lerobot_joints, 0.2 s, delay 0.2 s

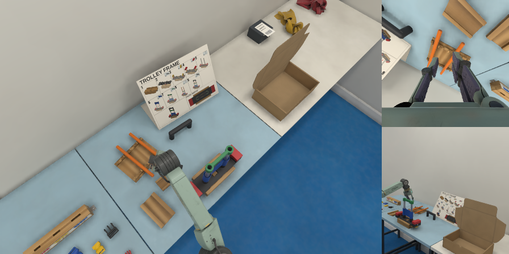R joints 69 86 -63 67 -104 90 139, 809 -406 159, 40 -3 -92, -52 82 -25, 31. Torso joints 602. Base. Camera 486 -270 1142, 32 -33 -89, -67 -74 3
{"j1.pos": 69.2, "j2.pos": 86.0, "j3.pos": -62.5, "j4.pos": 66.5, "j5.pos": -104.3, "j6.pos": 89.6, "j7.pos": 138.6, "grip.pos": 26, "t1.pos": 601.8, "forward.pos": 0.0, "left.pos": 0.0, "turn_left.pos": 0.0}

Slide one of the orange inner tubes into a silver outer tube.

{"j1.pos": 61.6, "j2.pos": 86.4, "j3.pos": -62.9, "j4.pos": 42.8, "j5.pos": -103.6, "j6.pos": 89.5, "j7.pos": 147.0, "grip.pos": 26, "t1.pos": 601.8, "forward.pos": -0.1, "left.pos": -0.2, "turn_left.pos": 0.0}
